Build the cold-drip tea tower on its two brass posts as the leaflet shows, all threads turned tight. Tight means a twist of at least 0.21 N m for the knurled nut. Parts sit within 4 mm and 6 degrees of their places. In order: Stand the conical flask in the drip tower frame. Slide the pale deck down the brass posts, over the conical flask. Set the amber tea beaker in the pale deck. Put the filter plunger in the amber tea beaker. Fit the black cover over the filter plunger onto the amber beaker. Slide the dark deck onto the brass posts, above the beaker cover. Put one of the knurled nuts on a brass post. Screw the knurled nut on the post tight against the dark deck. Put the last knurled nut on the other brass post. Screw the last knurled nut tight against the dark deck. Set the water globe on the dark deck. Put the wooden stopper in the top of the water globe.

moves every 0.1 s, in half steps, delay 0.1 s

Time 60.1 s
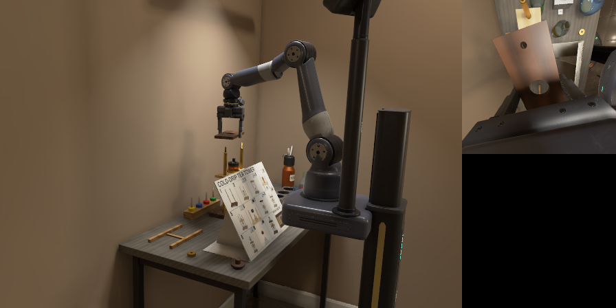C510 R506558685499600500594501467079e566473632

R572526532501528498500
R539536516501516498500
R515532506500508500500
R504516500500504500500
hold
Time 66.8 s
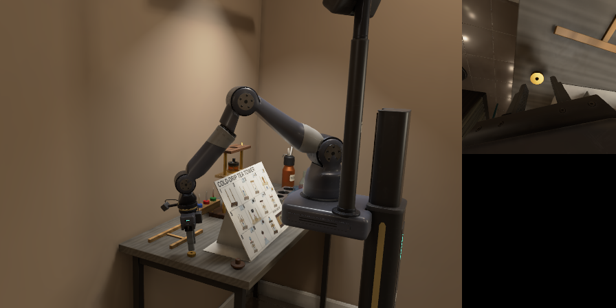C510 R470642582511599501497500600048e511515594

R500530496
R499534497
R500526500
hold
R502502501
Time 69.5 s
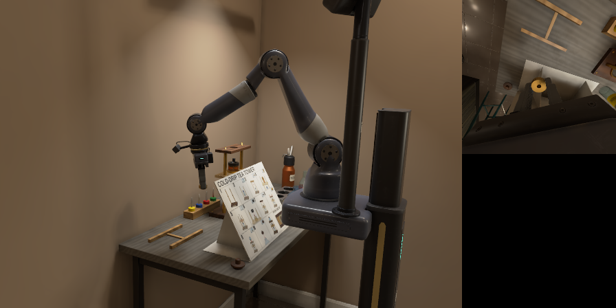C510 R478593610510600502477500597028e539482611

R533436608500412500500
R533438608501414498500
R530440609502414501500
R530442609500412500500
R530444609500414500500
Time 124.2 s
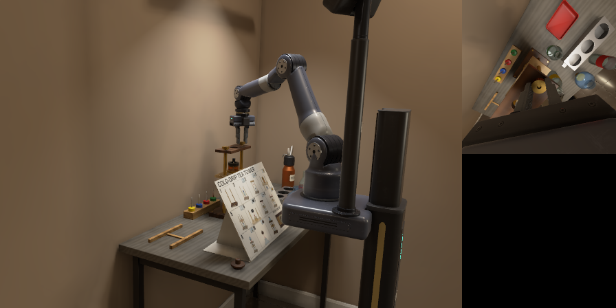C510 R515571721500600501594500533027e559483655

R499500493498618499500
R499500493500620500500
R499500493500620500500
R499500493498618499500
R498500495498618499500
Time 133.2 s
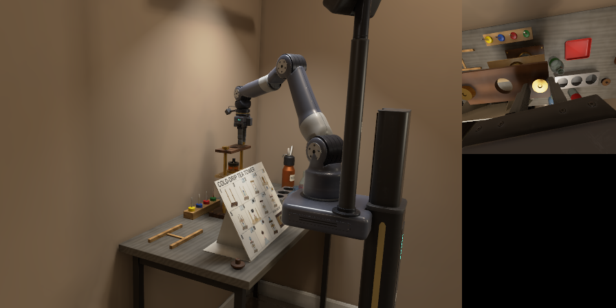C510 R515571720500600499512501599039e559484655

R501500498502386501500
R501498498499386502500
R503498499499386502500
R503500499499386502500
R501500498499386502500
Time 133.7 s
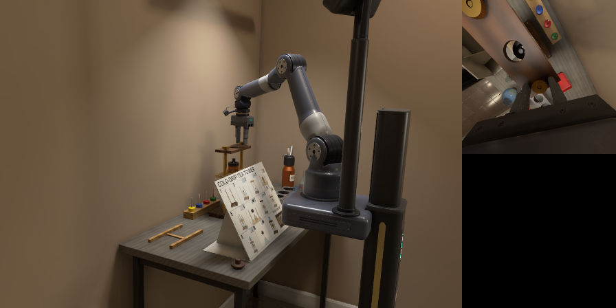C510 R515571720500600499419500558039e559483655

R501500498499386502500
R503498499500396500500
R503498499502434501500
R500498500
hold
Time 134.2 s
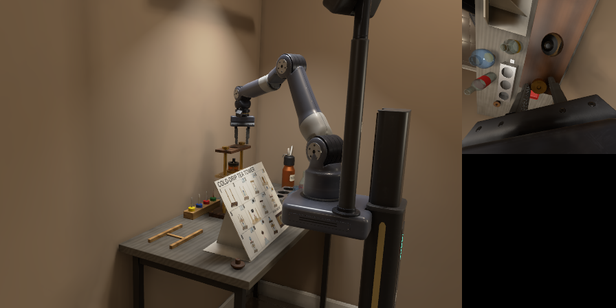C510 R515571720500600500401500489039e559483655

hold
R501500498500516500482
R501500498500536500500
R501498498500566500500
R501498498500592500500
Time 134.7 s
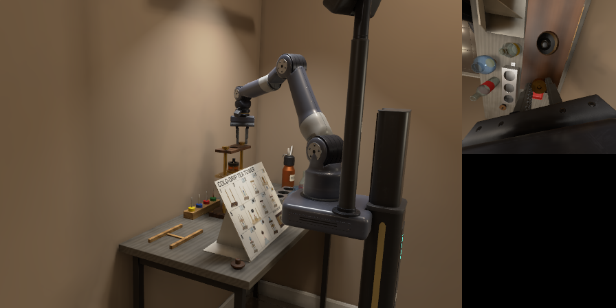C510 R515571720500600500401500517028e559483655

R501498498501606498500
R501498498501608498492
R501498498500608500500
R501498498500608500500
R502498497499608497500
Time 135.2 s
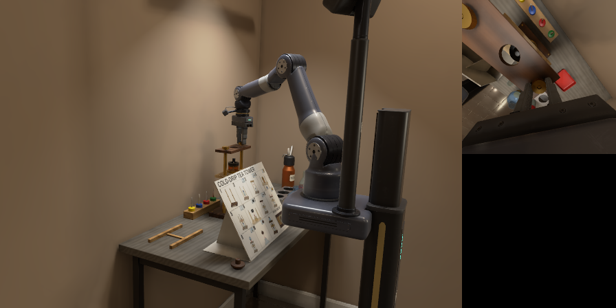C510 R514571720500600500461500592028e559483655

R502498497499608497500
R502498497500608500500
R503498495500608500500
R503498495501608498500
R500498496499608497500
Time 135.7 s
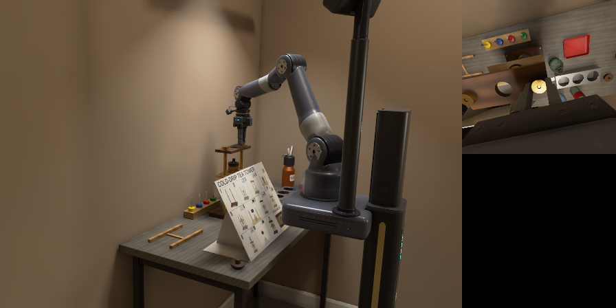C510 R515571720500600500557500582027e559483655

R500498496498608499504
R500498496500608500500
R500496496500606500500
R500496496501606498500
R500496496501608498500
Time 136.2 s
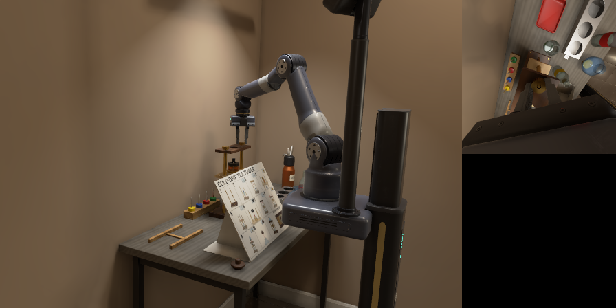C510 R515571720500600500600500495027e559484655

R500496496501608498500
R499496497500610500500
R503500499500468500490
R504500500500420500490
R503500499500452500490
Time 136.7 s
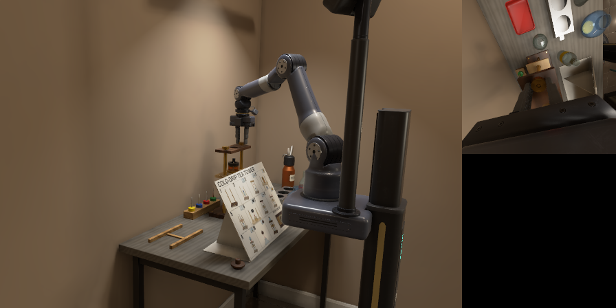C510 R515571720500600500594500467029e559483655

hold
hold
R501500498500510500500
R501500498500518500500
R501500498500522500500
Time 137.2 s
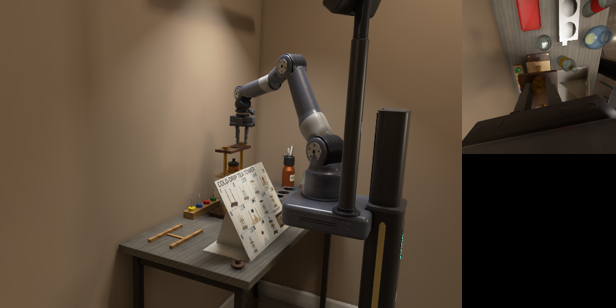C510 R515571720500600500594500465028e559483655

R503500499500522500500
R503500499500516500500
hold
hold
R503500499501508498500
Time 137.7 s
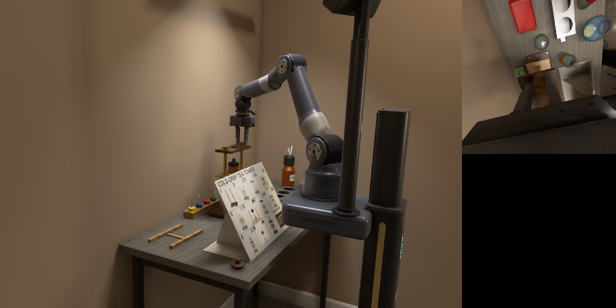C510 R515571720500600500590500456028e559483655

R503500499501516498500
R503498499500518500500
R503498499500516500500
R503498499500510500500
hold
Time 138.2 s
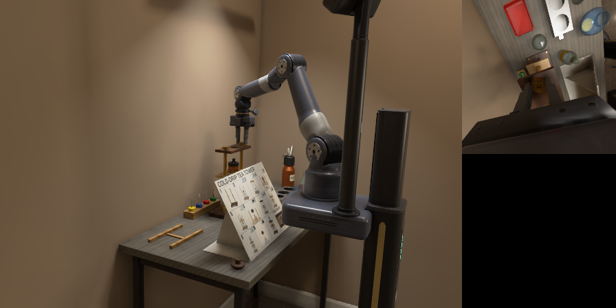C510 R515571720500600500584500446029e559483655

hold
R501498498500502500513
hold
hold
hold
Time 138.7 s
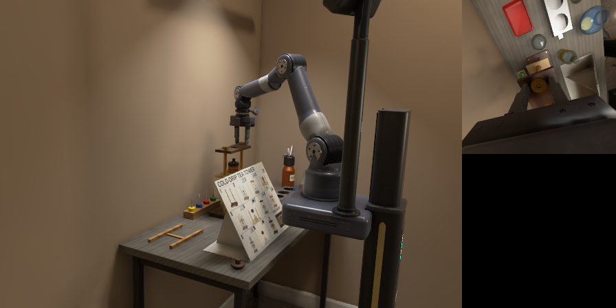C510 R515571720500600500583500445042e559483655

R503486499500502500500
R502462501500504500500
R512450500500508500524
R530458496500512500500
R558478491500520500500
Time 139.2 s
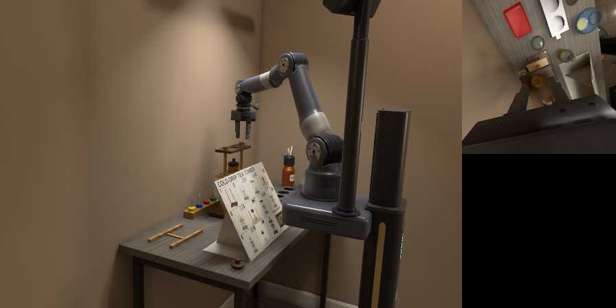C510 R518563720500600500580500440053e562481652

R589504486500528500500
R608526481500534500500
R617538477500538500500
R617546472498540499500
R616552469499540497500
